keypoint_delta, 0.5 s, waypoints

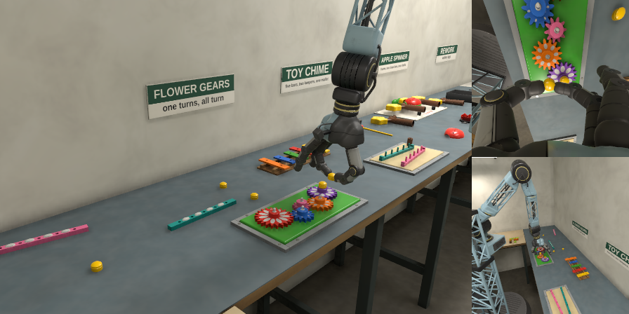R 249 394 955, -9 99 9, -58 -12 81, 14, tips 0 -22 158, 30 95 176, 0 16 160, -30 94 176. Base. Camera 478, 0 33 94, 100 0 0

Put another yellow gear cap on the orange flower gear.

R460519482509498497523506471t500512493i500501500m500479487r500500500 B500500500
